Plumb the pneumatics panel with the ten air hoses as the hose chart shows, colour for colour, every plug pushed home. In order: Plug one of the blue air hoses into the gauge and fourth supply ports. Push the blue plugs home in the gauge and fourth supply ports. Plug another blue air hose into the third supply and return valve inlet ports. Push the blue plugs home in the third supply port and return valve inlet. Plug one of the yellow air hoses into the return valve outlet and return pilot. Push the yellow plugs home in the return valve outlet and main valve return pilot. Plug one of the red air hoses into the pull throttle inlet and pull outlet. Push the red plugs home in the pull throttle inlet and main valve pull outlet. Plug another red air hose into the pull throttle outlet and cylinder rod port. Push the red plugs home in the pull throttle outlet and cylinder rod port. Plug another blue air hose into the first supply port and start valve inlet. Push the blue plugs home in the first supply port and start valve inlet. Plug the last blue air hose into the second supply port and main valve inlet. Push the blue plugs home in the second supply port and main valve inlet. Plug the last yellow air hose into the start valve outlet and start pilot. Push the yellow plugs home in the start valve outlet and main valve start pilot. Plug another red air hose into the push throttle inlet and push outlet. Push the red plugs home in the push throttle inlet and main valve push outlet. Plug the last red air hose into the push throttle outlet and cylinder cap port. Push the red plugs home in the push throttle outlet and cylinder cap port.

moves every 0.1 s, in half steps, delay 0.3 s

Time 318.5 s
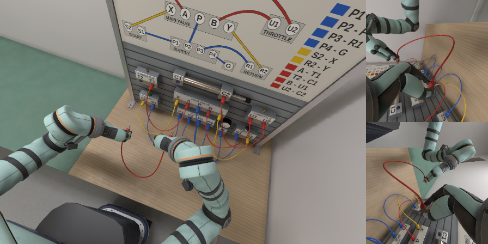C560 R505625308523582552406505533001t513531604i513553606m506538554e544649257 L466643321515582555406495533002t513471605i513449606m506463555e398663317

R495496563t500508498i502490497m500500501 L494498565t499493498i501508497
R494498585t500510497i502489496 L494498585t500491497i501510496m500499499e489498506
R492498595t500511496i502487496m500500499 L494498593t501490497e490492509
R494496595t501513496i502487496e441496555 L496496596t502488496i502512496e500490504
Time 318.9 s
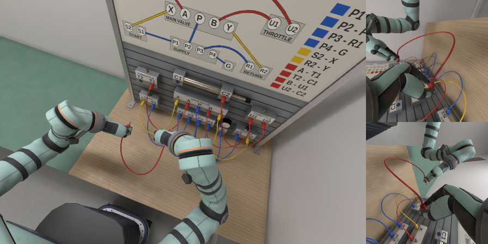C560 R504625319522582552406505533002t512531605i513552606m506538554e540649262 L465643332515582555406495533002t512471605i513450606m506463555e397663317

R498494595t502515495i502486496e439490550 L498496595t502487496i502513496m500500499e509486504
R501494594t502516495i502484495e429488552 L501496594t502485495i502514495e513480506
R504496591t502515494e430482550 L503496593e517472507
R508496588i503484494 L508496588e520466509
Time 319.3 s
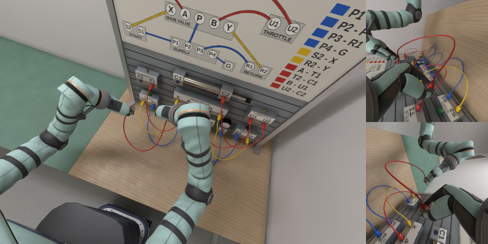C560 R504625341522583552406505532001t512532605i513552606m506538553e528647274 L465643354515583554406495533002t512471604i513450606m506462553e396660319

R507498569 L510496568t502486495
R506498542 L508494543
R504494517 L503494519
R501492503 L501494503
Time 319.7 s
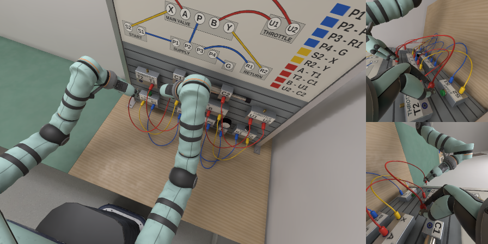C560 R506626357522583551405505532001t512531604i513552606m506538553e516641283 L467643371515583554406495533002t512471604i513450606m506462553e400653321

Rt502513496i501487496 Lt502488496i502512496
Rt502509497i501491497 Lt501493498i501508498
Rt502507498i501492498 Li501506498
Rt502508498m500500501 Li501507498m500500501
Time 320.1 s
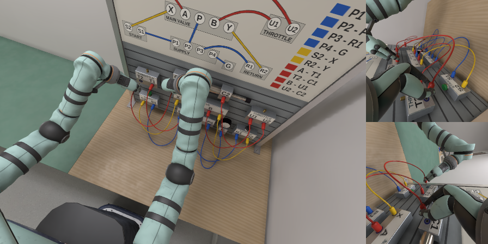C560 R506625360523582552406505533001t512531604i513552606m506538553e514640284 L468643373515582555406495533002t512471604i513450606m506462553e400651322

hold
hold
hold
hold
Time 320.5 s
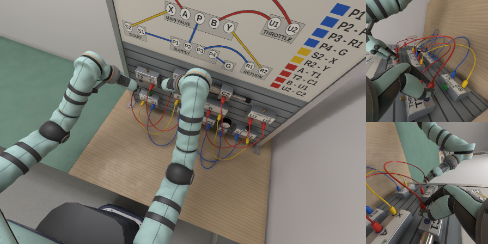C560 R506625360523582552406505533002t513531605i513552606m506537554e514640284 L468643374515582555406495533002t512471604i513449606m506462554e400651322

R500496496 L500496496
R501496494
hold
hold
R499496497
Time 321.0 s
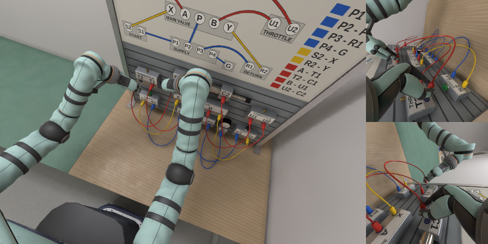C560 R507625360523582552406505533002t513531605i513552606m506538554e515640284 L468643373515582555406495533002t512471604i513449606m506462554e401651321

Rt501510497i501490497 L498496499t502492497i502509497m500500501
R501494503497498501500t501511496i501489497 L499494506497500501500t502491497i502510497m499500500
R506490507497494501500t501512496m500500499 L500492511495500502500t502490497m500500499
R506492507 L501492509
R502494505500498500500t501511496i502488496 L501496507497498501500
R502496505 L501496507
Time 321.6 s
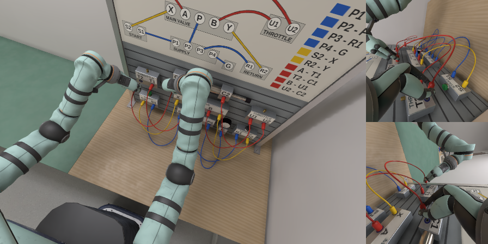C560 R508625361521583552405505531001t513532605i513553606m506537554e515638284 L468642375514583553406495533002t513471604i514450606m505462554e401649322

R501496507 L501496507
R500496504 L502496505
R499496502 L501496503
R500498500t500512496i502488496 L499496502
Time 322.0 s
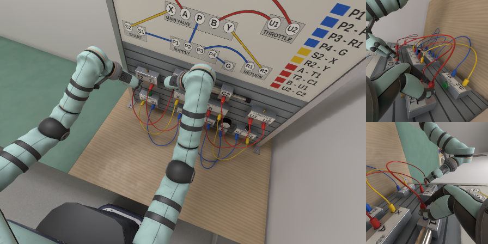C560 R508624363520583552405505530001t513531605i513552606m506538553e514635285 L469642377513584552406495533002t513471604i514449606m506462553e402646323

R500498500t500514495i502486495
Rt501516494i503484494 Lt501490497i501511496
R500498500t501518493i503482494 Lt501488496i501513495
Rt501520492i503480493 Lt502486495i502515494
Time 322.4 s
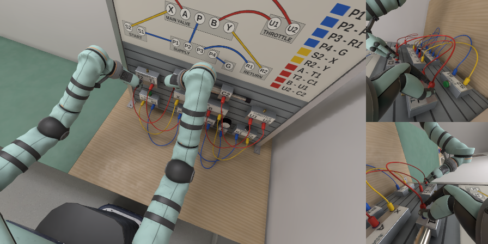C560 R509624363521583552405505530001t513531605i513552606m506538553e514635285 L469642378514584552406495533002t513470604i514449606m506462553e402645323

Rt501522490i503478491 L498498499t502483494i503517494
Rt501521491 Lt502481493i503518493
hold
Lt502482493
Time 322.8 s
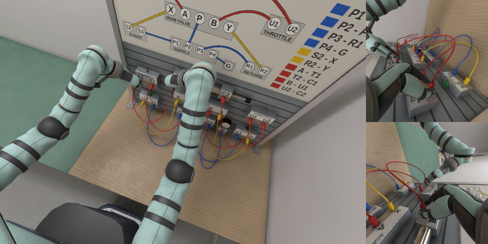C560 R509624364521583552405505530000t513532604i513552606m506537553e514635285 L469642378514584552406495533002t513471604i514450606m506462553e402645323

Lt502481493i504519492
Lt502480492i504520491
hold
R499498502 L498498504
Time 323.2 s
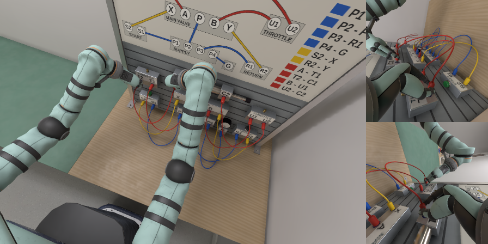C560 R509624364521583552405505530000t513532604i516552606m506537553e514635285 L469642378514584552406495533001t513470604i513450606m506462553e402646323

R501498507 L501498509
R502498512 L502498512
R503500512 L501500513
R503502512 L500502515
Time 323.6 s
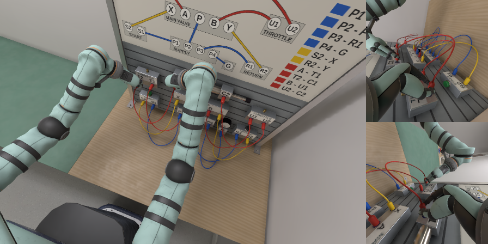C560 R509624364521583552405505530000t514532604i516552606m506537553e514634285 L470642378514584553406495533001t514470604i513450605m506462553e403645323

Rt502520491 L499500508
hold
hold
hold
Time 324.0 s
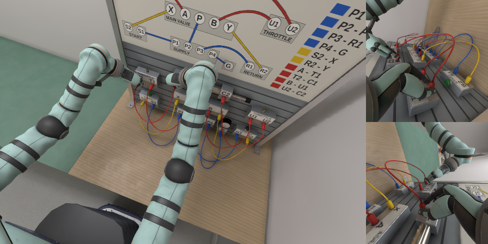C560 R510624365520583552405505530000t514532604i516552606m506537553e513633285 L470642379514584552406495533001t514470604i513450605m506462553e403643323

hold
hold
Lt500480492
hold
